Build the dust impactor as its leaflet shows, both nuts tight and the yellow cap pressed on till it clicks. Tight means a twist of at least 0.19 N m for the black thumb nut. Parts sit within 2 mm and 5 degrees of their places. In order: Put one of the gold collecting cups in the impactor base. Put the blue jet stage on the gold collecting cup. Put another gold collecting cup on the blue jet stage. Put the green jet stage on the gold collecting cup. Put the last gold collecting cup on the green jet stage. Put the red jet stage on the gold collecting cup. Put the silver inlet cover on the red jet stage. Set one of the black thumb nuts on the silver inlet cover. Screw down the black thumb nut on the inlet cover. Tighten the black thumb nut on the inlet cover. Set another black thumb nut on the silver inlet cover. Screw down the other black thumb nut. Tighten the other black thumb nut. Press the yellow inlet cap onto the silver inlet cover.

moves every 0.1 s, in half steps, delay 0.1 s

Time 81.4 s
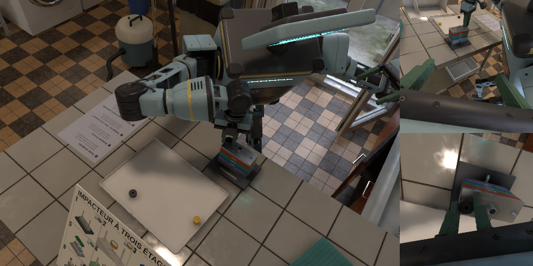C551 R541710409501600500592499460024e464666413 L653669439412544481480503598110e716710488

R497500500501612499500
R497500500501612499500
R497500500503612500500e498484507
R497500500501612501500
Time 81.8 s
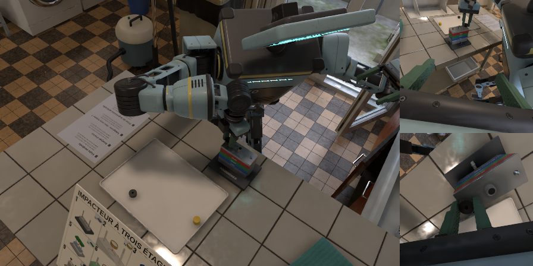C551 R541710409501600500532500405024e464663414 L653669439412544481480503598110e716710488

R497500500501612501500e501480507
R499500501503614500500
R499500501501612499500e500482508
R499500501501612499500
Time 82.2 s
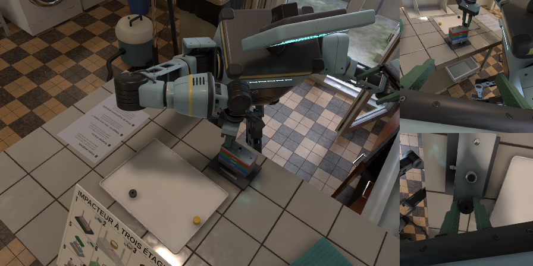C551 R541710409501600500451500413024e464659416 L653669439412544481480503598110e716710488

R499500501501612499500e498480510
R499500501503612500500
R499500501501612499500
R499500501501612499500e498482510
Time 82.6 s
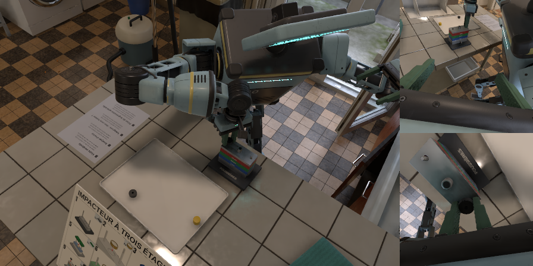C551 R541710409500600500403500478024e464655417 L653669439412544481480503598110e716710488

R499500501501612499500
R499500501501612499500
R499500501501610499500e499480511
R499500501501602499500
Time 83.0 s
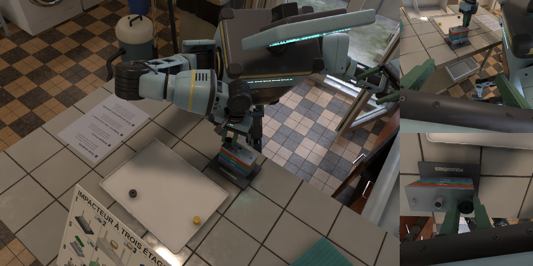C551 R541710409500600500418500558024e464651419 L653669439412544481480503598110e716710488

R499500501501564499500
R499500501500524500500
hold
hold
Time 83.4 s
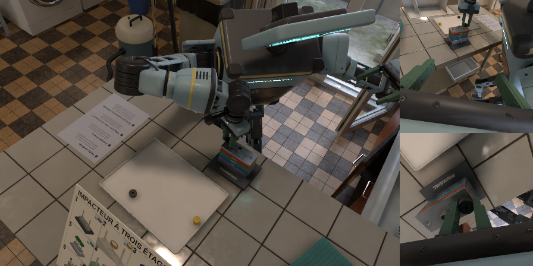C551 R541710409501600500447500585024e464650420 L653669439412544481480503598110e716710488

R499500501500498500510
hold
hold
hold
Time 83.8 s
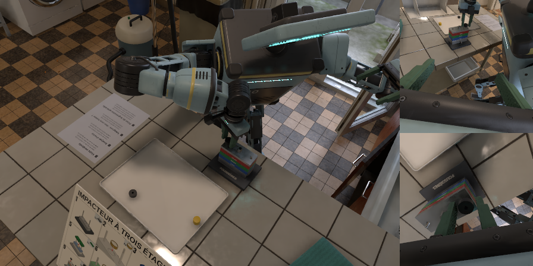C551 R541710409501600500447500585034e464650420 L652669439412544481480503598110e716710488

R501500499500492500500
R501500499500454500500e498524489
R500500500500412500500
R499502499500394500500
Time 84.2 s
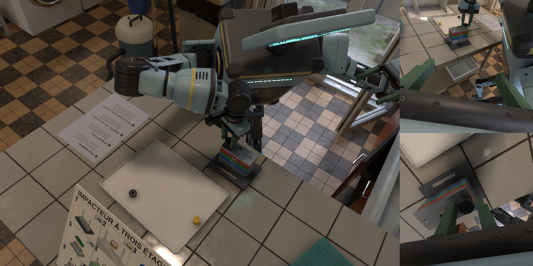C551 R541710409501600500428500570034e464654418 L653669439412544481480503598110e716710488

R499500499499390501500
R500500500497388500500e499516493
R501500501500388500500
R500500500500388500500
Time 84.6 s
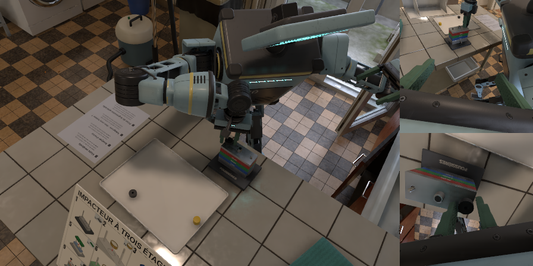C551 R541710409501600500400501494034e464658416 L653668439412544481480503598110e716710488

R500502500500388500500e500516494
R500500500500392500500
R500500500499394501500e499502499
R500500500497392500500
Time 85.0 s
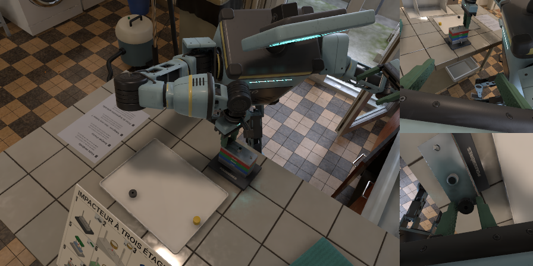C551 R541710409500600501436501423034e464661415 L652669439412544481480503598110e716710488

R500500500499390499500
R500500500500388500500e500516494
R500500500500390500500
R500500500499390501500
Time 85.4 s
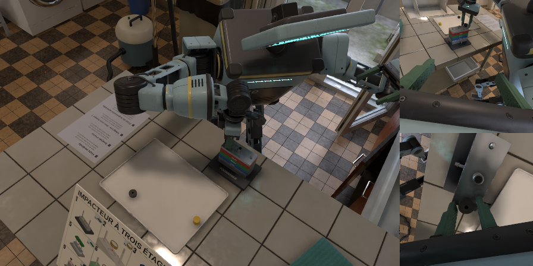C551 R541710409501600500514500401034e464664414 L652669439412544481480503598110e716710488

R500500500499388501500e505514493
R500500500500388500500
R500500500500390500500e502512496
R500502500499390501500
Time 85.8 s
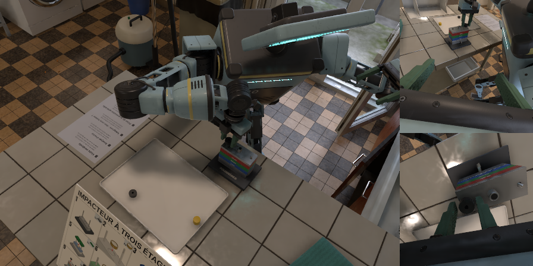C551 R541710409501600500583499444034e464667412 L652669439412544481480503598110e716710488

R500500500499388501500
R500500500500388500500e502514496
R500500500500394500500
R500500500500430500500
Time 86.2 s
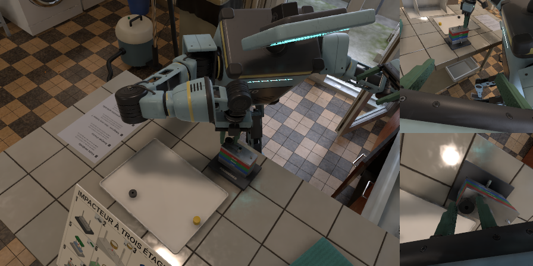C551 R541710409501600500597499523034e465671411 L652669439412544481480503598110e716710488

R500500500
hold
R500500500499500501481
hold
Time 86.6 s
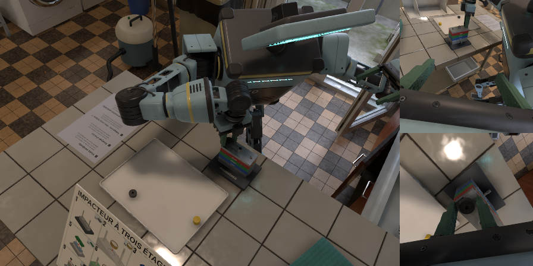C551 R541710409501600500591499543034e465671411 L652669439412544481480503598110e716710488

R500500500500500500500
hold
R499500499500506500500
R499500499500542500500
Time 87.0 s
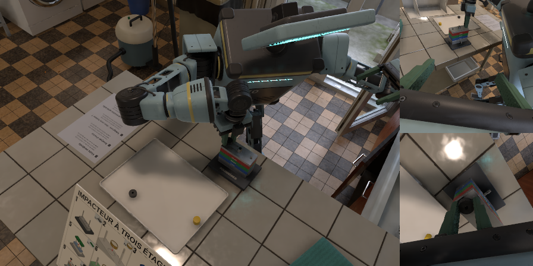C551 R541710409501600500591499542025e465671411 L653669439412544481480503598110e716710488

R499500499501586499500e495486507
R499500499501606499500
R499500499501612499500
R499500499501614499500e494484508
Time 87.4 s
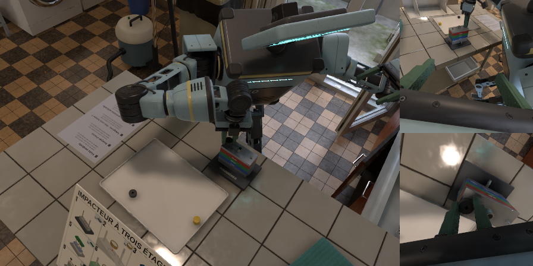C551 R541710409501600500598499483025e465669412 L653669439412544481480503598110e716710488

R497500500501614499500
R497500500500612500500e497480508
R497500500500614500500
R497500500500614500500
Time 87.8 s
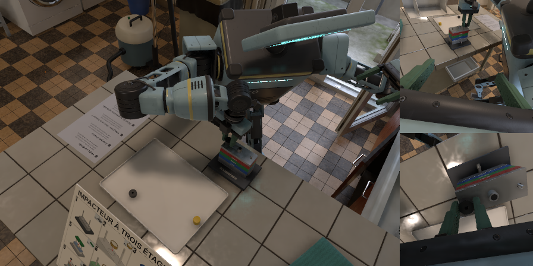C551 R541711409501600500553500415025e464665413 L653668439412544481480503598110e716710488

R497500500501612499500e500482508
R497500500501612499500
R497500500503614500500
R497500500503612500500e501482507
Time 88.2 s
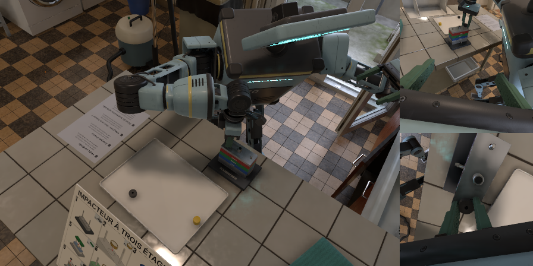C551 R541711409501600500473500404025e464662415 L653669439412544481480503598110e716710488

R499500501501612501500
R499500501501614501500
R499500501501614499500e501480510
R499500501501612499500
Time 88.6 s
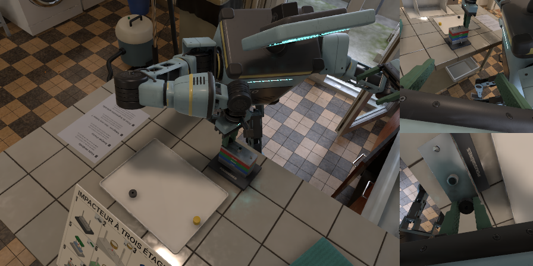C551 R541711409501600500410500456025e464657416 L652669439412544481480503598110e716710488

R499500501501612499500
R499500501501612499500e501480510
R499500501501612499500
R499500501501612499500
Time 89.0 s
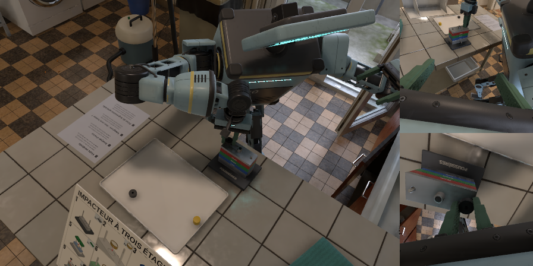C551 R541711409501600500407501537025e464653418 L653669439412544481480503598110e716710488

R499500501501606499500e501482510
R499500501501568499500
R499500501500526500500
hold
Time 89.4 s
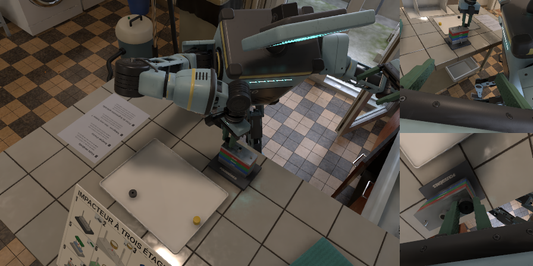C551 R541711409501600500446501584025e464651419 L653669439412544481480503598110e716710488

hold
R499500501500500500510
R499500501500500500509
hold
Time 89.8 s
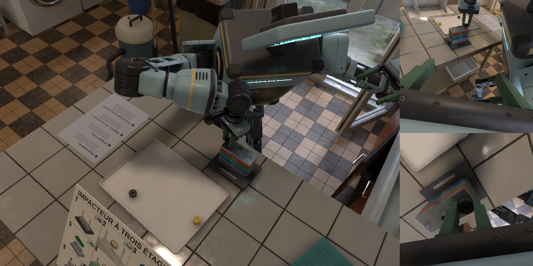C551 R541711409501600500447500585034e464651419 L653669439412544481480503598110e716710488

hold
R501500499500494500500
R501500499500458500500e498522489
R500500500500414500500
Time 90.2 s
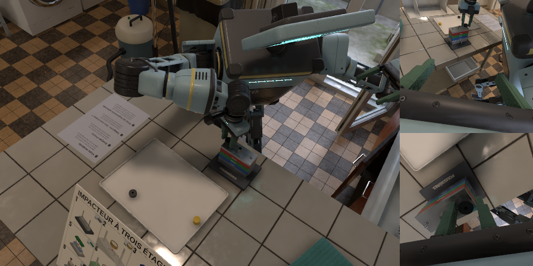C551 R541711409501600500442501582034e464653418 L652669439412544481480503598110e716710488

R499502499500394500500
R500500500499390501500
R500500500499390501500
R500500500500388500500e497516494
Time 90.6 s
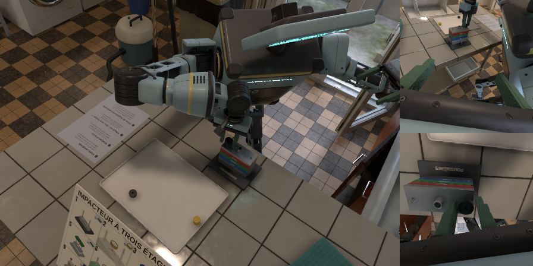C551 R541711409501600500401501517034e464658416 L652669439412544481480503598110e716710488

R500500500500388500500
R500500500500390500500e499510496
R500500500499390501500
R500500500497392500500e500510497
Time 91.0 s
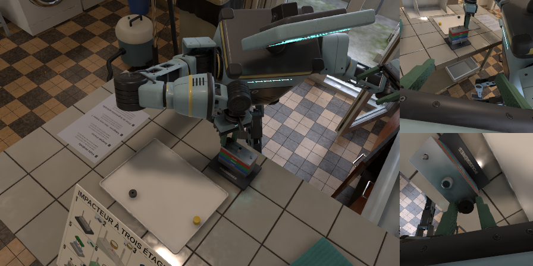C551 R541711409501600500421501439034e464661415 L652669439412544481480503598110e716710488

R500502500500392500500
R500500500500392500500e502510496
R500500500500390500500
R500500500500390500500
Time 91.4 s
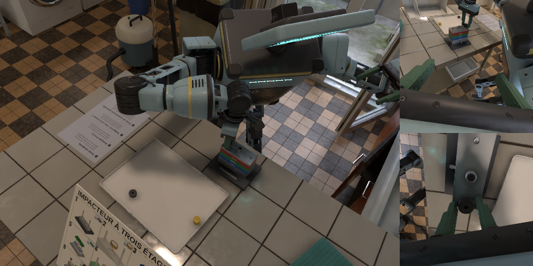C551 R541710409501600500490500400034e464664414 L652668439412544481480503598110e716710488

R500502500500388500500e499514496
R500500500499388501500
R500500500499388501500
R500500500500390500500
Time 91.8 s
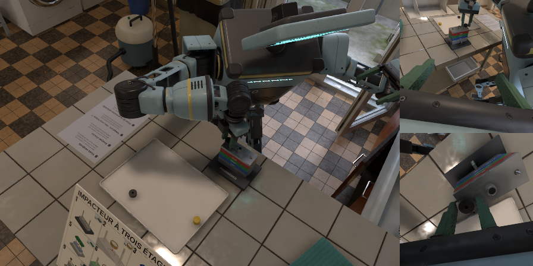C551 R541711409500600500568500426034e464667412 L652669439412544481480503598110e716710488

R500500500500390500500e502514496
R500500500500388500500
R500500500500388500500
R500500500500392500500e502512496
